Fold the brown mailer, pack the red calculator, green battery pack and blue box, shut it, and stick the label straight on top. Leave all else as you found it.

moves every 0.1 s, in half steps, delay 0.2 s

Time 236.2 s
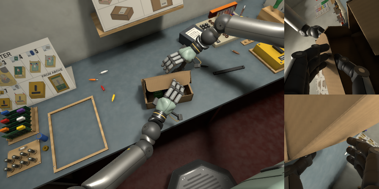C559 R519668382423556469449417475065t500457644i523540647m500540647r477541647e623604350 L521656352548495587459587527012t500514645i523485646m500485647r477481648e443624239

R502500492503498501500t500500501 L509504492453486492500t500501500i500498500m500496500r500503498
R502500492501496502500 L510504494453486492500t500502500i500498500m500499501r500504498
R502500492501496502500t500501500 L512504493451484490500t500504500i500495500m500498501r500504498
R502500492503496501500 L511504491450484491500t500508500i500491500m500494501r500502499
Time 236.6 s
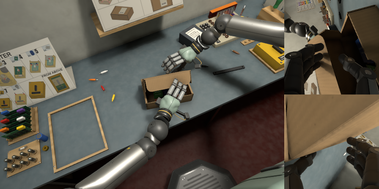C559 R519668382424557469451418471065t500457645i523540647m500540647r477541647e624604350 L522657350539521590464593494032t500524645i523475647m500474646r477468647e440620237

R504502491504496502500 L511502491448484492500i500493500m500495500e489462547
R504502488512492504500 L511500491451484493500t500505500i500497500r500504500e493458561
R507504484521486508500 L508502490455484493500i500501500r500505500
R507504481524484508500t500501500i500498500 L501516487469490496500r500504501
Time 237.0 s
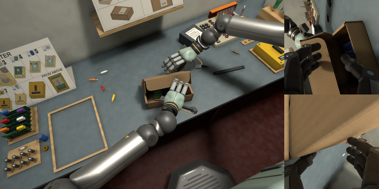C559 R519668382424556469453418467065t500457645i523542647m500540647r477541647e625604350 L525658348531549582473587458042t500530645i523468647m500470647r477467645e438614243

R507506481524484508500 L499530487
R507506481527484509500i500496500 L499536487r500499502
R507508481526484507500t500501500i500495500 L499536487r500497502
R509508485523484507500i500495500 L499536491r500495503
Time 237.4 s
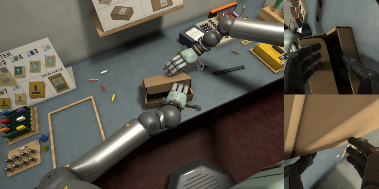C559 R520668380423557471463423448065t500457645i523543647m500540647r477541647e629604350 L526663344528561574478579443044t500532645i523469647m500469647r477474645e438611249

R509510485520486506500t500502500i500494500 L499534494
R508510486520488506500 L500524496r500493502
R509510487520488506500i500493500 L501516497r500492502
R509512487520488506500 L500510500r500491502
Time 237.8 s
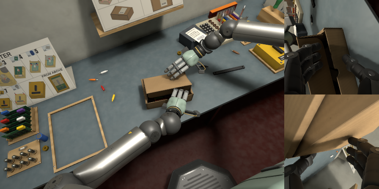C559 R521668378422557474473431433065t500457645i523543647m500540647r477541647e633604349 L526670342528562574477579443045t500532645i523470647m500469647r477474646e439615246

R509514487521488503500 L499508498r500490502
R511516488523488502500i500492500 L500502493r500488501
R513518487523486502500i500491500 L501494487r500487501
R513518487521486503500t500500499 L504486476r500486501e493492493
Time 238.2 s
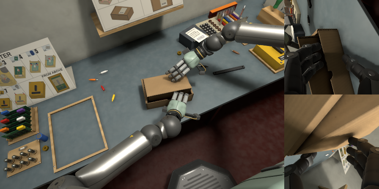C559 R521668377421556476482441422064t500458645i523543647m500540647r477541647e636604349 L526674340528562573478579442045t500532645i523470647m500469647r477475647e440617245

R511518488521488503500t500500499i500490499 L507484465r500485501e492492486
R509514492521490503500t500501500 L507486458e492496479
R507508493518490503500t500501500 L508486460r500502500e493498478
R507508493515490502500 L506490472r500507499e497498488
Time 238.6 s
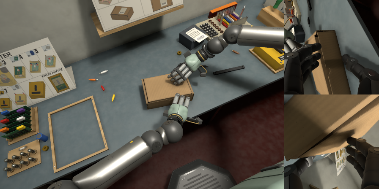C559 R522671375421557478491453412065t500457644i523540647m500540647r477541647e639605348 L527672334528562574478579442045t500532645i523470647m500469647r477463648e439616242

R508510495514492503500 Lr500508499
Ri500495500
Ri500496500
R507512496503498498500t500502501
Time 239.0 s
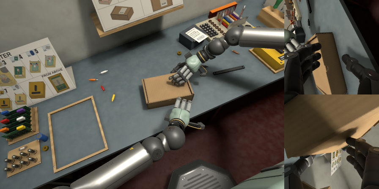C559 R523671375420556479497461408065t500457645i523539646m500540647r477541647e640604348 L528670330528562574478579442045t500532645i523470647m500469647r477468647e438615238

Lr500501500
Ri500496500
R508510497501500497500t500502500 L499496498501504502500t500502500i500499500m500499500r500499500
R507502503491506494500i500497500 L481474493504526514500t500505500i500495500m500495500r500496500
R504492510481512493500 L462450488506550529500t500509500i500492500m500492500r500492500
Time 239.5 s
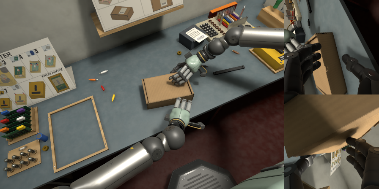C559 R523671375420556479497462408065t500458645i523539646m500540647r477541647e641604348 L528670330528562573478579442045t500532645i523470647m500469647r477469647e438615238

R498480515477514493500 L451440486508560535500t500511500i500489500m500489500r500489500
R501470513477512493500t500499500i500503500m500502500r500501500 L452444488508562535500t500510500i500491500m500491500
R522444505482510494500t500497500i500506500m500503500r500502500 L454454498508560535500
R544422499486510497500t500502500i500498500m500498500r500498500 L455466514507556533500e488442519
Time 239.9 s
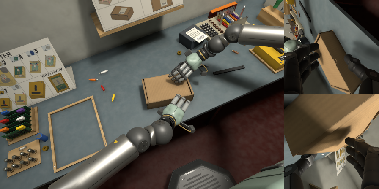C559 R523670377421557478490452413064t500459645i523537646m500540647r477541647e639604349 L522663328536564568453576454054t500537645i523465647m500465647r477465647e431602236

R555428508482526504500t500506500i500493500m500494500r500494500 L459476528506554532500e497458537
R553452521476544510500t500510500i500488500m500490500r500491500 L461486539506552532500e503470550
R554474534472554513500t500512500i500488500m500488500r500489500 L461490543506552532500
R557482547472558515500t500512500i500488500m500488500r500488500e576518455 L459490544506552532500
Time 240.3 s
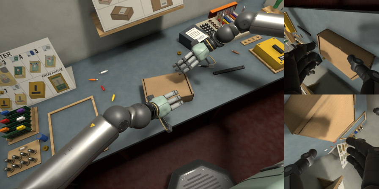C559 R529657378420556478480441421065t500458645i523539646m500541647r477541647e649600347 L512654329546571554422561487069t500544645i523458647m500458647r477458647e428589238

R567490557475552513500t500512500i500494500m500488500r500488500 L461492543506550529500
R576494568477546512500t500506500i500495500m500495500r500493500 L461492543506550529500
R579496573480542513500t500506500i500496500m500495500r500495500 L462492541506550529500
R582500574480542510500t500503499i500499500m500499500r500499500 L462492541507550531500
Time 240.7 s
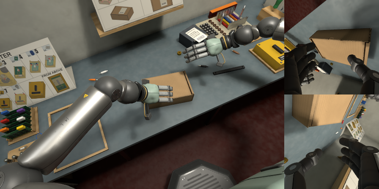C559 R541652388412547502459425448040t500470645i523525647m500528647r477529647e666603338 L504653338546580539411540523070t500545645i523458647m500457647r477458647e430584250

R582500574482542509500t500508498i500497499m500496499r500496499 L463490542507550531500
R581502572480542510500t500502500i500499500m500498500r500497500 L461490543506550532500
R575512567477548512500t500505498i500498499m500497499r500497499 L460492542506550532500
R567524562475554513500t500499500i500500501m500499500r500499500 L462492541507550531500e541456562
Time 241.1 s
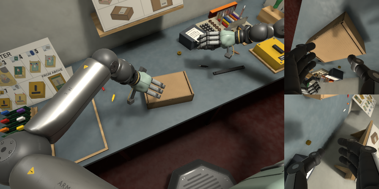C559 R561651407413542527453414480027t500477645i523521646m500522647r477523647e674603332 L494651349539589525423516561070t500545645i523458647m500457647r477458647e435577264

R561536556472562513500 L462492541507552531500
R553540547472560513500t500498501e496520490 L462490541507550531500
R530526526482538509500t500498501 L462492538507550531500
R509506506 L464492537508548528500
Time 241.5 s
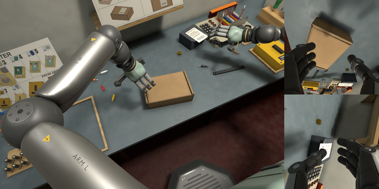C559 R577656422425542552460410516023t500480644i523521647m500520646r477520646e677606327 L485649359525595517451497587070t500545645i523458647m500457647r477458647e443568277

L478494521504530518500
L492496505
hold
hold
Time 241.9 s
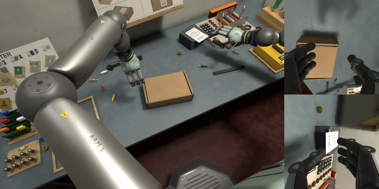C559 R581660426433544560468410529025t500478645i523521647m500520646r477520646e677607326 L478648366512598515482487598070t500545645i523458647m500457647r477458647e451562285

hold
hold
L500500496
L498502497
L498500497
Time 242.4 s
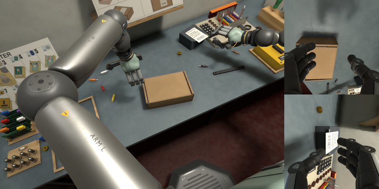C559 R581660426433544560467410529025t500478645i523521647m500520646r477520646e677608326 L478648366511598515482487598070t500545645i523458647m500457647r477458647e451562285

hold
hold
R499498498
R493508504502500503500
R488528515509500511500
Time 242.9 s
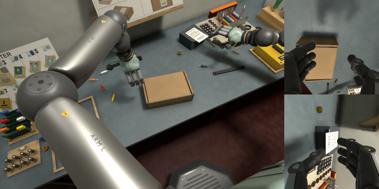C559 R581660426433544560467410529025t500478645i523521647m500520646r477520646e677608326 L477648366511598515482487598070t500545645i523458647m500457647r477458647e451562285

R482544521514500515500
R482548523514500515500
R482536523513500513500
R482520521
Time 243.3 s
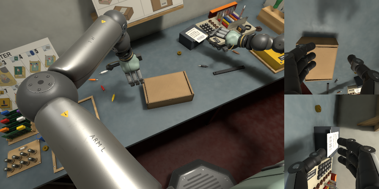C559 R579664429431538561472407525025t500478645i523521647m500520646r477520646e673614327 L477648366511598515482487598070t500545645i523458647m500457647r477458647e451562285

R482506521504500502500
R482500521
R482502521
R483500522
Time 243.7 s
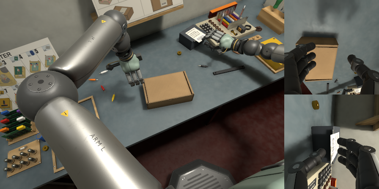C559 R575671435428528564479404519025t500478645i523521647m500520646r477520646e664620328 L477648366511598515482487598070t500545645i523458647m500457647r477458647e451562285

R486500516
hold
hold
hold
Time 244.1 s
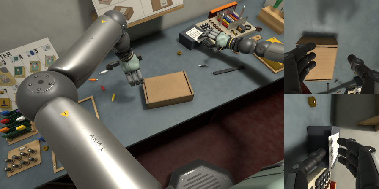C559 R571672440428527564479404518025t500478645i523521647m500520646r477520646e658622331 L477648366511598515482487598070t500545645i523458647m500457647r477458647e451562285

Rt500503500i500496499m500497500r500497500
R499498498t500505500i500494499m500496500r500496500
Ri500494500m500496500r500496500
Rt500505500i500495500m500496500r500496500
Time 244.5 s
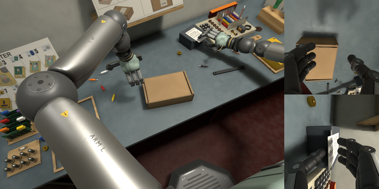C559 R571672440428527564479404518024t500478645i523520647m500520646r477520646e658622331 L477648366511598515482487598070t500545645i523458647m500457647r477458647e451562285

Rt500505500i500496500m500496500r500496500
Rt500505500i500495500m500496500r500496500
Rt500505500i500495500m500496500r500496500
Rt500505500i500495500m500496500r500496500
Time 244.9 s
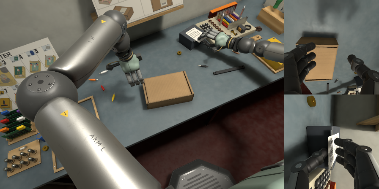C559 R571672440428528564479404518014t500484645i523514647m500515646r477515646e658622332 L477648366511598515482487598070t500545645i523458647m500457647r477458647e451562285

Rt500505500i500495500m500496500r500496500
Rt500505500i500495500m500496500r500496500
Rt500505500i500495500m500496500r500496500
Rt500501500i500499500m500496500r500496500
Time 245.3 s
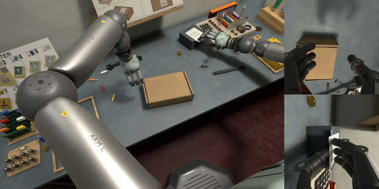C559 R571672440428528564479404518004t500489645i523509647m500511646r477511646e658622332 L477648366511598515482487598070t500545645i523458647m500457647r477458647e451562285

Rm500495500r500495500
Rt500505498i500496498m500499499r500499499
Rt500511495i500493497m500497498r500497498
Rt500517492i500490496m500495497r500495497
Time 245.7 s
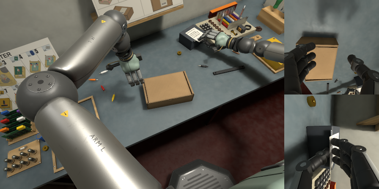C559 R571672440428528564479404518000t500490646i523507647m500507647r477507647e658622332 L477648366511598515482487598070t500545645i523458647m500457647r477458647e451562285

Rt500516492m500494497r500494497
Ri500489496m500493497
hold
hold
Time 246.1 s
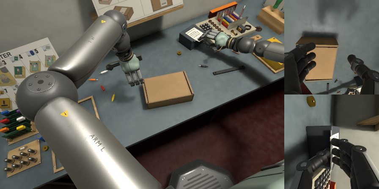C559 R571672440428527564480404518000t500492645i523507647m500507646r477506646e658622332 L477648366511598515482487598070t500545645i523458647m500457647r477458647e451562285

R505488492i500489495
R509474485t500511495i500492497m500495498r500496499
R516462476t500503499i500499500m500498500r500499500
R516446476499502498500t500498501i500505502m500499500r500501501
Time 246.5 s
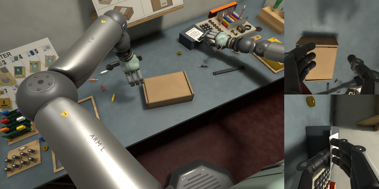C559 R571671440428527564480404518000t500494644i523505647m500507646r477505645e658621331 L477648366511598515482487598070t500545645i523458647m500457647r477458647e451562285

R514416482498500497500t500497501m500499499r500503500e545454500
R508398479495500496500t500497500i500506501m500500499e547444504
R485416460498506497500t500497500m500501499r500503500
R459446438500512500500t500495500i500505500m500503500r500504500
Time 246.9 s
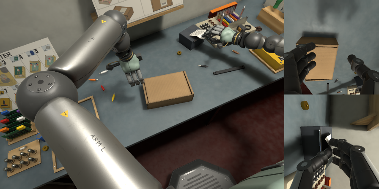C559 R574659436429529564478404519000t500493645i523505647m500508647r477505646e668615329 L477648366511598515482487598070t500545645i523458647m500457647r477458647e451562285

R447460430501514502500t500491500i500508500m500507500r500508501
R447466430503514501500t500488500i500509500m500508501r500509501
R445474428501514502500t500488500
R447482427500512500500t500490500
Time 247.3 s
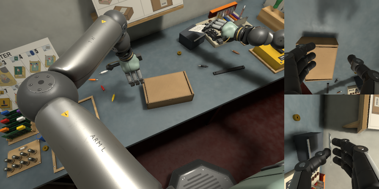C559 R568645425434531569479405522004t500489645i523511647m500511646r477510645e675611327 L477648366511598515482487598070t500545645i523457647m500457647r477458647e451562285

R446490425502510499500t500493500i500501500e477528500
R442496423503510501500e468536501
R442500423501510502500t500499500
R444500422500510500500t500501500
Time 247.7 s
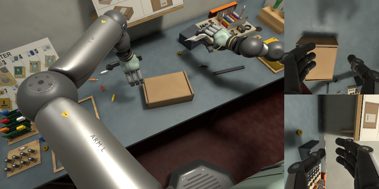C559 R558641411440530574481405523021t500478645i523517647m500516647r477516646e672616326 L477648366511598515482487598070t500545645i523458647m500457647r477458647e451562285

R442498423500510500500t500502500
R443498425503510501500t500503500
R442500423503510501500t500504500
R443500425503510501500t500504500
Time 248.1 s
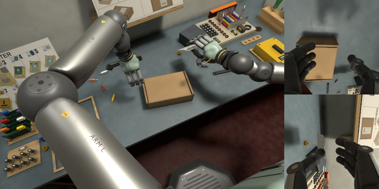C559 R546641395446530579483405524023t500476645i523517647m500517647r477517646e662627325 L477648366511598515482487598070t500545645i523458647m500457647r477458647e451562285

R444498426503512501500t500504500
R445498428503514501500t500503500e367562461
R446498425503514501500t500503500e361568424
R447498427502516499500e366566395
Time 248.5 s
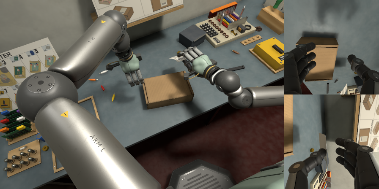C559 R534641379451529582485404525019t500480645i523517647m500517647r477517646e641640321 L477648366511598515482487598070t500545645i523458647m500457647r477458647e451562285

R449500430502518499500e375552380
R455498436503516501500e395534382
R476498461503510501500e439516425
R494498487t500499500
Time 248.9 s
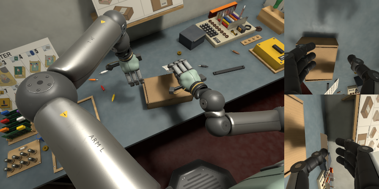C559 R522641363460528587488404526016t500483645i523517647m500517647r477517646e613653300 L477648366511598515482487598070t500545645i523458647m500457647r477458647e451562285

hold
Rt500499501
Rt500499501
hold
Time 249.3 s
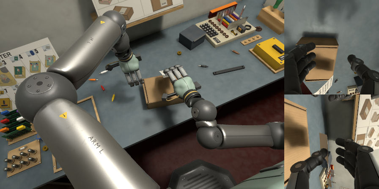C559 R517642356465528590490404526016t500483645i523517647m500517647r477517646e605656291 L477648366511598515482487598070t500545645i523457647m500457647r477458647e451562285

Rt500499500
R503496498
hold
hold
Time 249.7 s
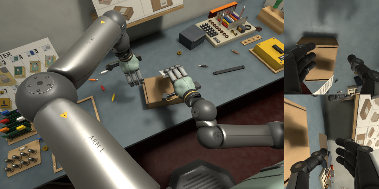C559 R517641356465527590490404525017t500481646i523517647m500517647r477517646e605656291 L477648366511598515482487598070t500545645i523458647m500457647r477458647e451562285

hold
hold
R502498499 L501498497 B500500499
R499498498 L497498495500498500500 B500501497
R496498498500498500500t500500499 L496498493 B499502495
